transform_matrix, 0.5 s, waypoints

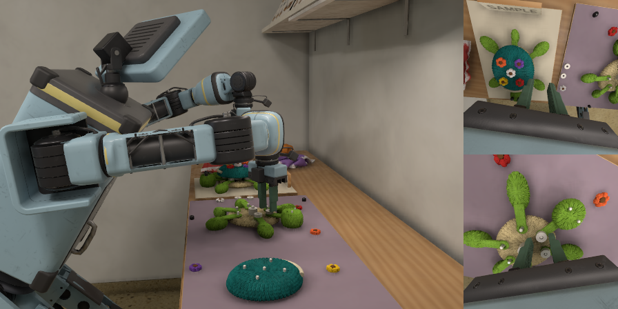R 533 34 65, 1 -1 -100, 54 -84 1, 32. L 506 373 192, 0 -1 -100, -13 -99 1, 28. Base. Camera 352 -1102 440, 7 98 -19, 100 -8 -3
right matrix: 0.841 0.541 0.008 0.533 0.541 -0.841 -0.006 0.034 0.004 0.009 -1.000 0.065; gripper: 0.032
left matrix: 0.992 -0.125 -0.005 0.506 -0.125 -0.992 -0.010 0.373 -0.003 0.010 -1.000 0.192; gripper: 0.028
base: 0.000 0.000 0.000

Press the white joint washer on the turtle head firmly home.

right matrix: 0.841 0.540 0.007 0.533 0.540 -0.841 -0.006 0.033 0.003 0.008 -1.000 0.057
left matrix: 0.992 -0.125 -0.005 0.506 -0.126 -0.992 -0.010 0.373 -0.004 0.010 -1.000 0.192
